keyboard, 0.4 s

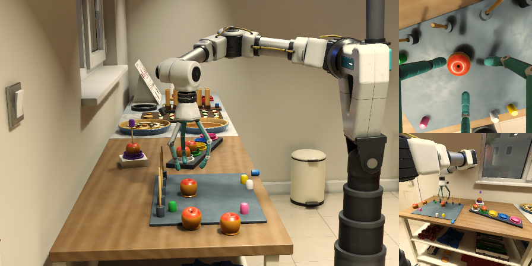R -43 471 1643, 0 100 1, 71 0 71, 74, tips 0 -44 200, 38 21 200, -37 22 200. Base. Camera 1379, 0 22 98, 100 1 0

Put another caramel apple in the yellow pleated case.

> d1 f12 s2
